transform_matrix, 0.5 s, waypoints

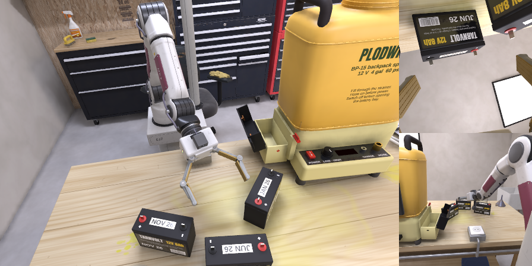R 696 154 147, 85 28 -44, -28 96 6, 144. Camera 1050 74 635, -78 7 -62, 15 99 -7
matrix: -0.443 -0.278 0.852 0.696 -0.070 0.958 0.277 0.154 -0.894 0.063 -0.444 0.147; gripper: 0.144

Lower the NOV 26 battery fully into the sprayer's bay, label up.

matrix: -0.456 -0.044 0.889 0.703 -0.018 0.999 0.040 0.104 -0.890 0.002 -0.456 0.148
